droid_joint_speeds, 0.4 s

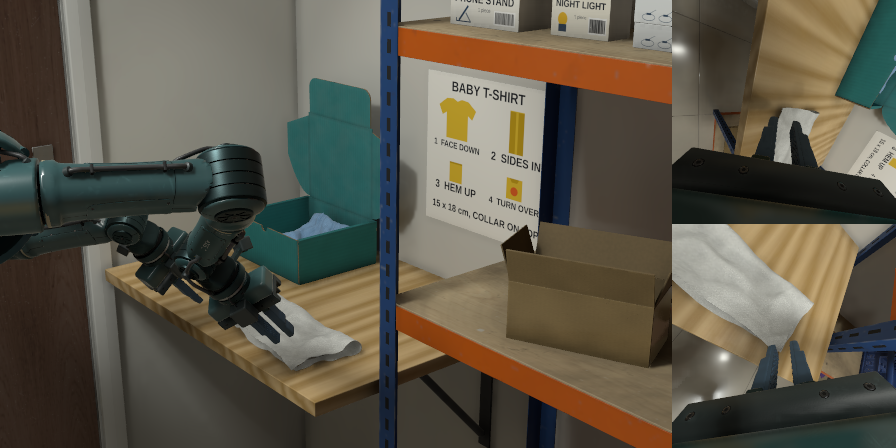R joints 91 24 -127 100 -144 59 -124, 546 -122 69, 64 -7 -76, 56 -64 52, 18. L joints 30 25 -49 103 7 -79 146, 534 127 64, 64 3 -76, 76 7 64, 19. Torso joints 437. Base. Camera -267 -1405 754, 56 77 -31, 81 -59 -1

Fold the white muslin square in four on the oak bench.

[0.01, 0.03, 0.00, 0.07, -0.03, 0.02, 0.03, 0.84, -0.01, 0.01, 0.01, 0.05, 0.00, -0.03, 0.00, 0.83, 0.000, 0.000, 0.000, 0.000]
